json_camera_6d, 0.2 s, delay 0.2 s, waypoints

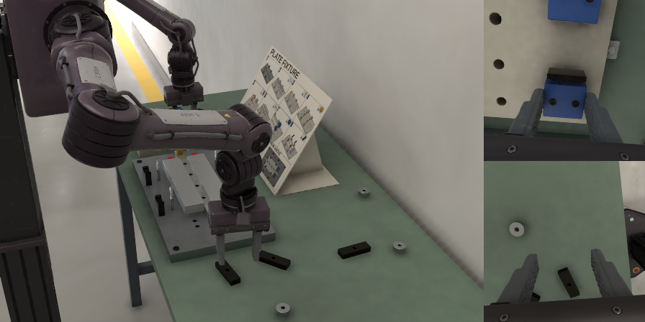R -7 185 1262, -1 86 50, -98 9 -16, 57. L -173 -116 1972, 0 86 50, 94 -17 29, 43. Base. Camera 963, 0 -86 -50
{"right": {"position": [-0.007, 0.185, 1.262], "rotation": [0.182, 0.497, -0.849, -0.983, 0.086, -0.160], "gripper": 0.057}, "left": {"position": [-0.173, -0.116, 1.972], "rotation": [-0.332, -0.476, 0.815, 0.943, -0.169, 0.286], "gripper": 0.043}, "base": [0.000, 0.000, 0.000]}

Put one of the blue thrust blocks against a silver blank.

{"right": {"position": [-0.007, 0.184, 1.262], "rotation": [0.186, 0.495, -0.849, -0.983, 0.092, -0.161], "gripper": 0.057}, "left": {"position": [-0.171, -0.145, 1.951], "rotation": [-0.325, -0.475, 0.818, 0.946, -0.162, 0.282], "gripper": 0.034}, "base": [0.000, 0.000, 0.001]}
